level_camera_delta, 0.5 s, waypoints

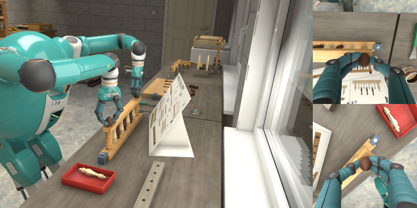R -163 438 971, -1 100 0, -84 -1 -54, 19, tips 0 -18 145, 12 18 146, -12 18 146. L -78 438 1343, 0 100 1, 27 -1 96, 19, tips 0 18 145, 12 -17 146, -12 -19 146. Base. Camera 594, 2 35 94, 100 -6 0

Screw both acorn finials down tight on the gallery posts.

R500499499500631499485t500516493i500487495m500487495 L501498498500631500485t500476488i500517493m500519492 B500500500
